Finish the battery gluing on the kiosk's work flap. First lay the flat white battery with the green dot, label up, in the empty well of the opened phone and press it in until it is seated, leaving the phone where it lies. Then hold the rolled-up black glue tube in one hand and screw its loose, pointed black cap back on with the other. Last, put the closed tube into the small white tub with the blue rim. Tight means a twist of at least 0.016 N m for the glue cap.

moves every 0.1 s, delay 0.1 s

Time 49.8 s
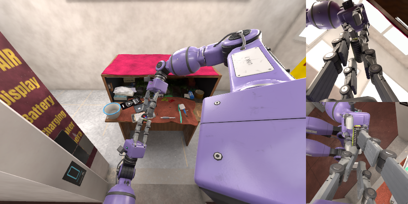C542 R496601347468561427445550566014e574526343 L488610332531441575447555565016e466630203

R496503502516469536500 L499500502484531463500
R495502502516469536500 L499500502484531463500
R495501501516469537500 L499500502484532463500
R494500500516469537500 L499501502484532464500
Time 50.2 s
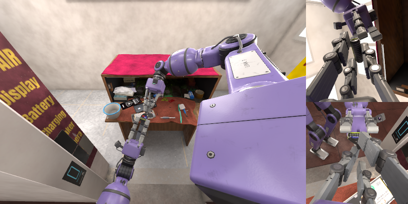C542 R494602348468561427407495537014e573529344 L487610332533441574517581556016e454628205

R494499500516470537500 L499501502484531464500
R494498499516470537500 L500501502483531464500
R495497498516469536500e498502501 L501501502483531464500
R495497498516469536500e497500501 L501501502484531463500
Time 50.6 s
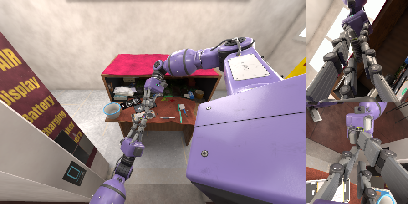C542 R492601348468561428419442487014e573531344 L487610333535440572576563515016e444625210

R495497497515469537500 L500501502484532463500
R497497497515470537500 L501501502484532464500
R498496496516470537500 L501500502484531464500e484488515
R499496496516470537500 L502500501484531463500
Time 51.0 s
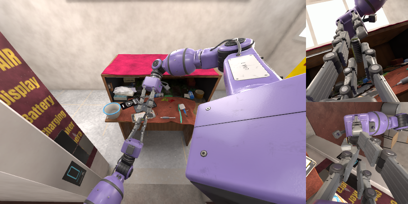C542 R491600347468561427474421445014e573532344 L487611333535438571593511464016e437621215

R499496496515469537500 L502499501484531463500
R501497496515469537500 L502500501484531464500
R502498495516470537500 L501499501484532464500
R503498495516470537500 L501499500484532463500
